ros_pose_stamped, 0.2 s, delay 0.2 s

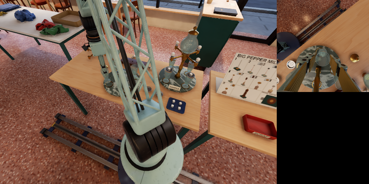R 492 -372 166, 3 -1 -100, 70 -72 2, 56. Base. Camera 9 140 727, 24 -58 -78, -93 -38 0
pose: {position: {x: 0.4920, y: -0.3719, z: 0.1663}, orientation: {x: 0.926, y: 0.376, z: 0.011, w: 0.009}}
gripper: {position: 0.0562}
base: {forward: 0.0000, left: 0.0000, turn_left: 0.000}

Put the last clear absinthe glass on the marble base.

pose: {position: {x: 0.4794, y: -0.3681, z: 0.1583}, orientation: {x: 0.926, y: 0.377, z: 0.003, w: 0.002}}
gripper: {position: 0.0505}
